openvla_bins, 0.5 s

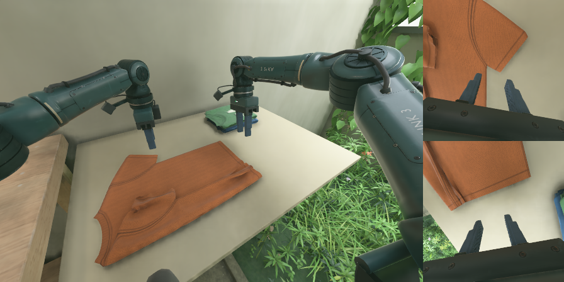R 116 -37 577, 9 92 37, -33 -32 89, 43. L -196 -1 528, 2 84 55, -34 -51 79, 46. Base. Head -15 36. Camera 391, 0 -81 -59

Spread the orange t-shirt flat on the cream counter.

84 129 144 150 109 127 92 82 132 136 134 113 120 97 128 128 128 128 128
